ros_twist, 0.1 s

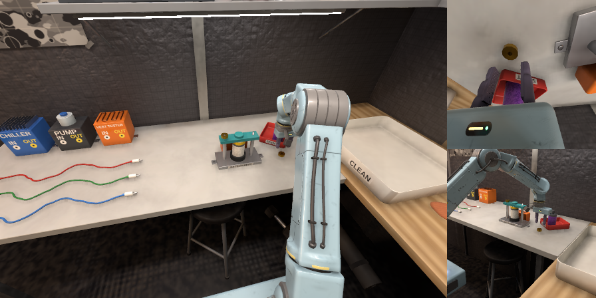R 616 -211 901, 1 1 -100, 4 100 1, 40. Base. Head -12 40. Camera 23 166 1425, 75 -16 -64, -21 -98 0

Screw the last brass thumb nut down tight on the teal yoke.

twist: {linear: {x: -0.016, y: -0.008, z: -0.098}, angular: {x: 0.00, y: 0.00, z: -0.08}}
gripper: {position: 0.040}
cmd_vel: {linear: {x: 0.000, y: 0.000}, angular: {z: 0.00}}
head: {pan: 0.00, tilt: 0.00}
